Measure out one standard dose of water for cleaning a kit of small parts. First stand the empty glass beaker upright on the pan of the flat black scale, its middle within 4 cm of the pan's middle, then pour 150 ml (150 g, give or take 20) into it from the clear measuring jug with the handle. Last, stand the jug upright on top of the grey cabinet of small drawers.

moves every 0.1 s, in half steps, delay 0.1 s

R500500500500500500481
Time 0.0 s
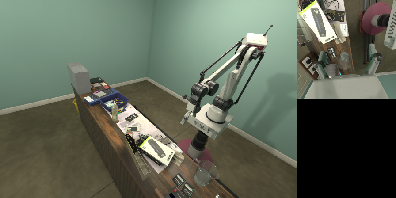C533 R592648419500600500577500564126e687537486

R507502490
R518504477
R535508451
R553514428
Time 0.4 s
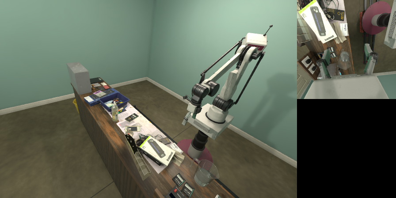C533 R595648416500600500577500564107e687537486

R566518409
R576520395
R581520389
R582522386
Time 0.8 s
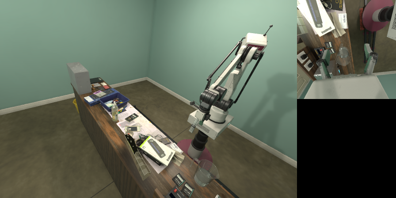C533 R606651400500600501577500564107e686537482

R584522385
R584522385
R584522385
R584522385
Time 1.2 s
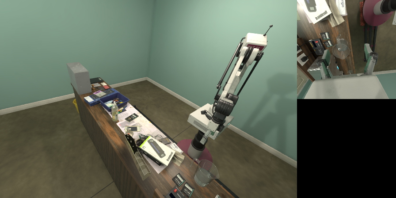C533 R620655382499600501577500564107e684538475

R584522385
R586522384
R584522385
R584522385
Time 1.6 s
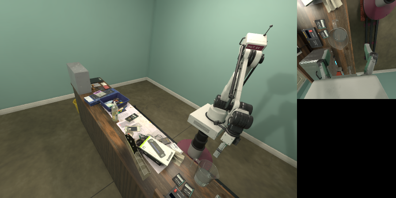C533 R634658363499600501577500564107e682541464

R584522385
R584522385
R584520385
R584520385
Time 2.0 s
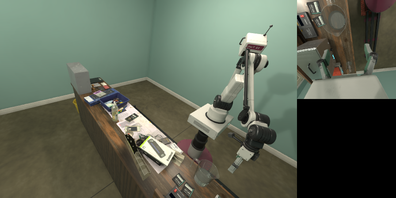C533 R646662347500600501577500564107e682544454

R584522385
R585522382
R583522383
R584522385
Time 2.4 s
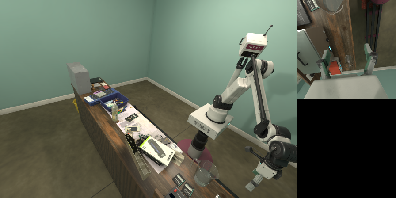C533 R660665328500600501577500564107e684549441

R584522385
R584522385
R584522385
R584522385
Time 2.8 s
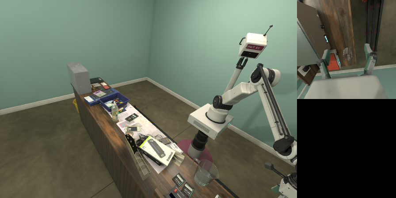C533 R673669309500600501577500564107e687558426

R583528388
R582540390497498499500
R574562401
R562586415
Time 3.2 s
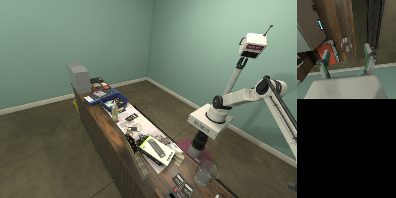C533 R687674291500600501577500564107e692570412

R547604435
R532612455
R522604470
R515586480500500500500
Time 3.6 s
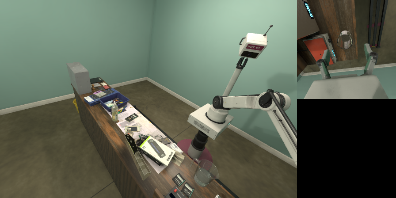C533 R695692280500600500577500564107e695587399

R510558489
R504532494
hold
R500504500
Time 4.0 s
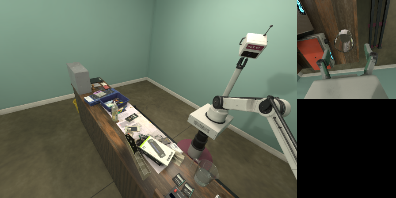C533 R696699278500600500577500564107e696591396

hold
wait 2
R491508504
R481518506
R479540507
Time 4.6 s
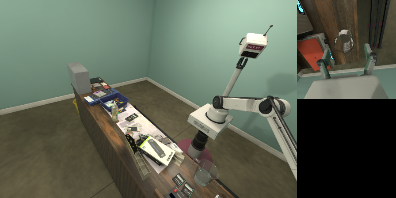C533 R696700278500600500576500564107e696591396

R485558505
R493566503
R496562502
R498552501
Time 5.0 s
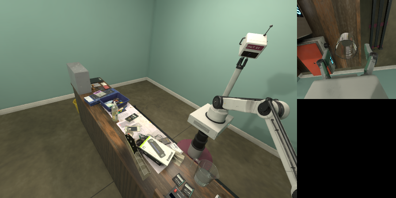C533 R693708279500600500577500564107e694594394

R500542500
R500528500
hold
hold
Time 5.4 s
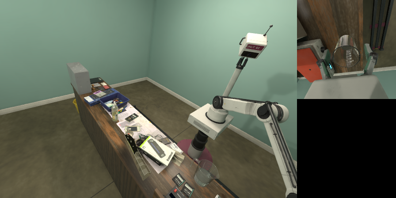C533 R693715279500600500577500564107e694598392

hold
hold
R500500500500500500460
R500500500500500500460
R500500500500500500460
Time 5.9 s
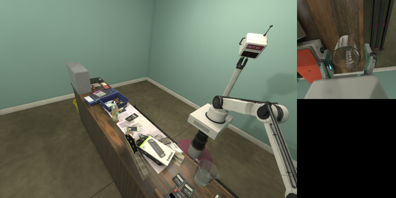C533 R693716280500600500577500564105e694599392

R500500500500500500460
R500500500500500500469
hold
hold
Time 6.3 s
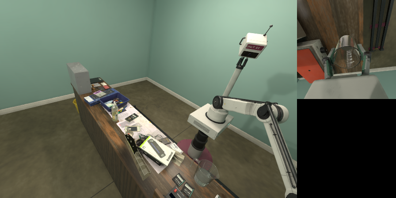C533 R693716280500600500577500564070e694599392

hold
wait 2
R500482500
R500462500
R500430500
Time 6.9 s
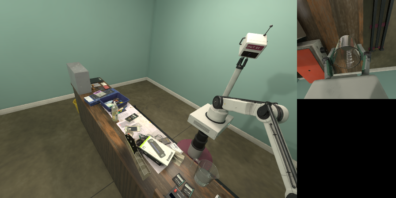C533 R693716279500600500577500564070e694598392

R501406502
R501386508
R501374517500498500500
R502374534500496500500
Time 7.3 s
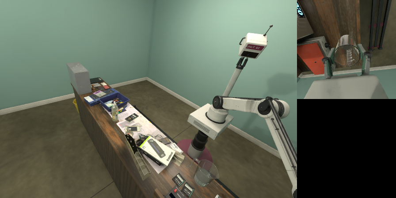C533 R693702280500600500577500564071e694591396

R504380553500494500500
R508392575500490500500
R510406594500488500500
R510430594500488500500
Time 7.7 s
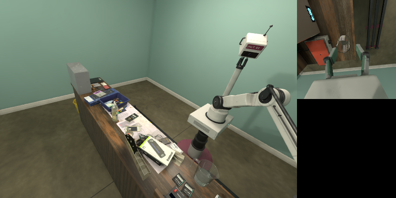C533 R694682287500600500574500567058e695577406

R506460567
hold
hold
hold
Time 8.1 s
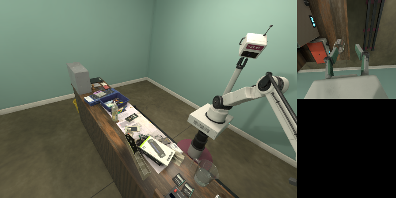C533 R695673299500600499571501570058e695565417

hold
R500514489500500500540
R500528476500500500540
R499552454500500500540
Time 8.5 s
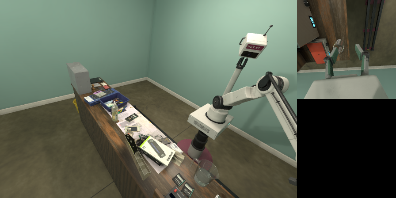C533 R695674299500600500571500571065e695567415

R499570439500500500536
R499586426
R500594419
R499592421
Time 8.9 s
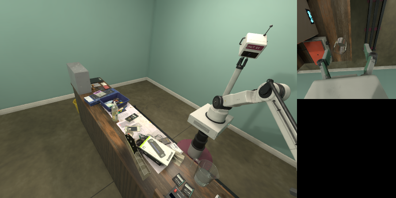C533 R695686289500600500571500571107e695579404

R499582430
R500556452
hold
R500510491
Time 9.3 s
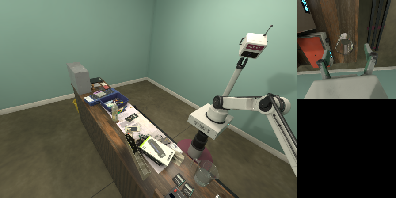C533 R695697279500600500571500571107e695590397

hold
hold
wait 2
R500514500
R499530498502500499500
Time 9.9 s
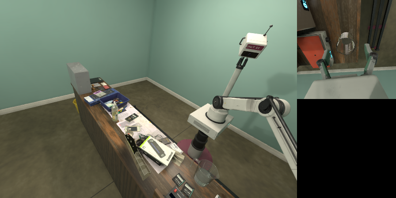C533 R695698278500600500571500571107e695591396

R500550496
R500564496
R500568496500498500500
R500562496
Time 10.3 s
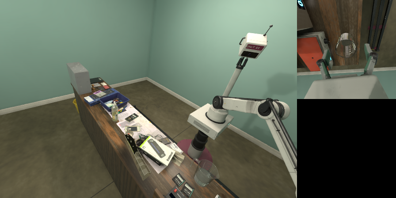C533 R695705277500600500571500571107e695595394

R498552496
R499540498
R499526498
hold
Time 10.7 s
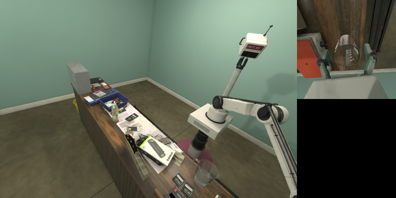C533 R694715277500600500570500571107e695601391

hold
R500502500
hold
hold
R500500500500500500460
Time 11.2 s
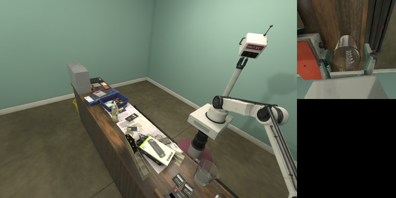C533 R694716277500600500570500571107e695601390

R500500500500500500460
R500500500500500500460
R500500500500500500460
R500500500500500500472
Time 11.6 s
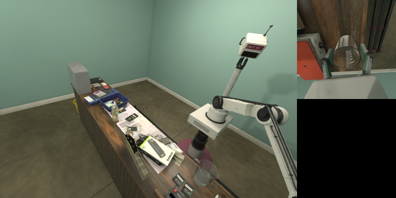C533 R694716277500600500570500571072e695601390

hold
hold
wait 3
R500482500
R500460500
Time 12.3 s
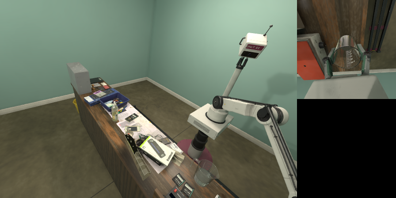C533 R694716277500600500570500571068e695601391

R501428502
R501402502
R501382508
R502370519
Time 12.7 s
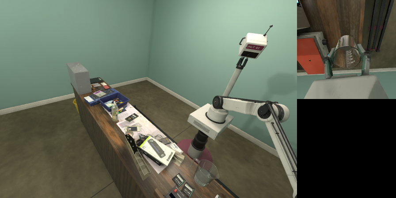C533 R694707277500600500570500571068e695596393

R504370538500498500500
R505378559500496500500
R507392583500492500500
R509408601500492500500
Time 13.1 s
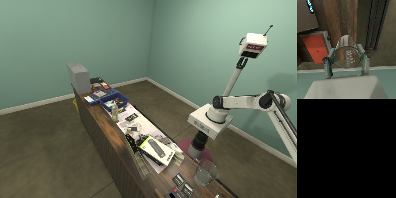C533 R695684283500600500569500572068e695578405

R511428616502490499500
R510444625502490499500
R511454631502490499500
R511460636502490499500
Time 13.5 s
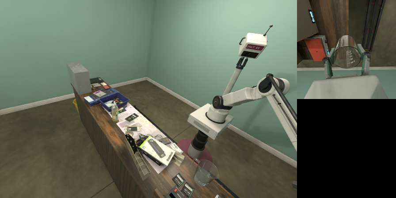C533 R696673299500600500566500575068e696565417

R512462637502490499500
R511464636502488499500
R511464636501488502500
R513464635501488502500
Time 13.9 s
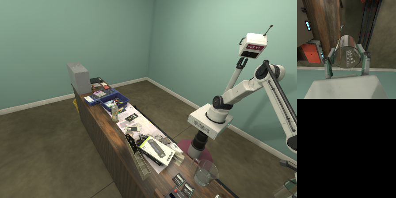C533 R698666324501600500561500580068e696549440

R512464633501490502500
R511468622502490499500
R507478589
hold
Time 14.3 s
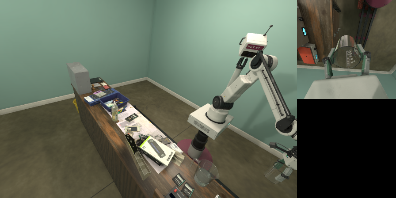C533 R700660342500600499556501583068e697543455

hold
hold
hold
R500498500
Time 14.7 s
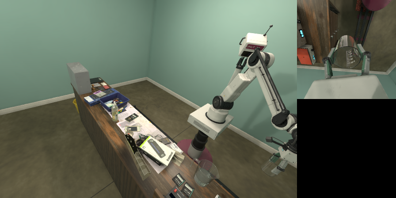C533 R701659349500600500555500584068e697541460

hold
E498500
E483502
E456504
E422508
E392511
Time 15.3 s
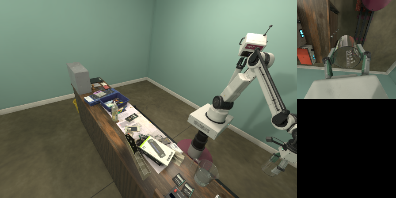C533 R701659348500600500555500584068e697541460

E372513
E364513
E371512
E392510
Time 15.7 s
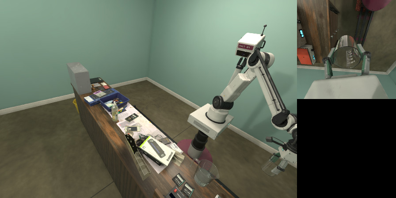C533 R701659348500600500555500584068e697541460

E425507
hold
hold
hold
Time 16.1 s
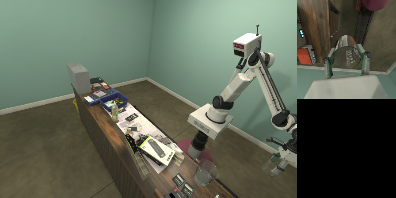C533 R701659348500600500555500584068e697541460

hold
hold
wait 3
B497500498
B494500494
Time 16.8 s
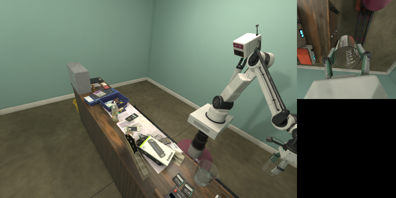C533 R700659349500600500555500584068e696541461

B490500491
B487500488
B483499485
B480499483
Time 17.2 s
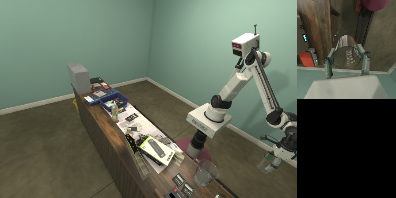C533 R691659353500600500558500582068e691541464

B476499480
B473499477
B469498474
B466496471
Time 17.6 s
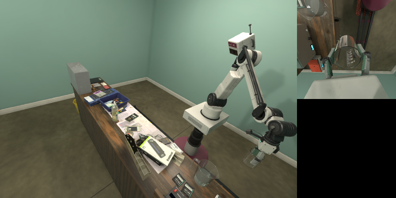C533 R676659360501600500563500578068e684541471

B462496469
B459495467
B456492464
B453491462
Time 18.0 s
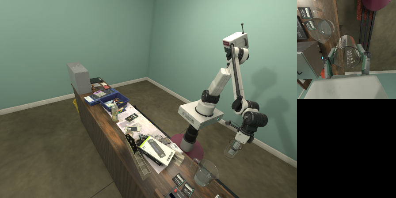C533 R651659375500600500570500572068e670541483

B449489460
B446486458
B444484456
B442482455
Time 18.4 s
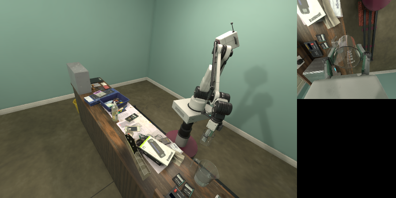C533 R612659399501600500579499561068e645541506

B440479453
B439475452
B438472451
B437469450
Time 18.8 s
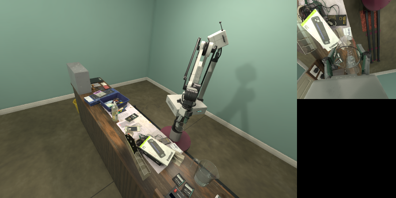C533 R573659429501600500587499549068e621541530

B436466449
B436463448
B438460448
B439457448
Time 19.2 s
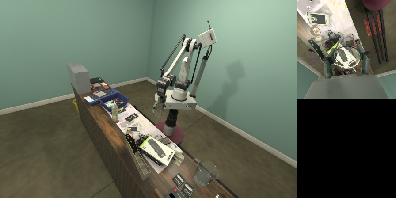C533 R531659465501600500594500534068e595541557

B440455447
B442453447
B445450448
B448449449
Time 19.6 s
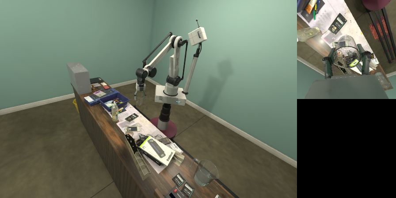C533 R496659500501600499598500521068e575541578

B451448449
B454447450
B457447451
B460448452
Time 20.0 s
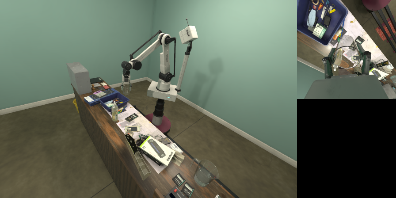C533 R459659540501600500600499505068e550541606

B464448453
B468449455
B470451457
B474452458
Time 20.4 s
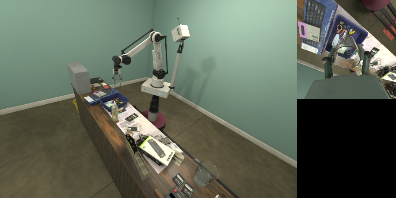C533 R429659578501600499600499491068e529541632

B478454460
B480457462
B482459465
B485462467
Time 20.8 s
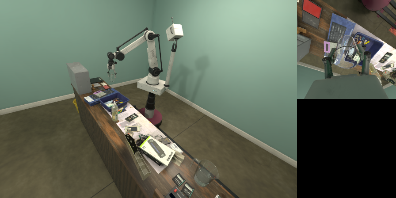C533 R405659615500600499598500478068e508541657

B487465469
B489468471
B491471474
B493474477
